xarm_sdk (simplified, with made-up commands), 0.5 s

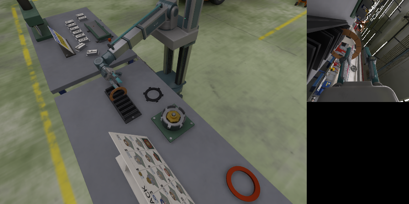R 704 360 103, -5 100 -5, -61 0 79, 33. Base. Camera 862 976 735, -33 -49 -81, -82 58 -2
arm.set_servo_cartesian([703.6, 359.7, 102.8, 93.3, 37.3, -175.0])
arm.set_gripper_position(293)
base.move(0.0, 0.0, 0.0)

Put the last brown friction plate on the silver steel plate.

arm.set_servo_cartesian([702.0, 382.8, 101.8, 93.9, 36.9, -173.9])
base.move(0.0, -0.1, 0.0)
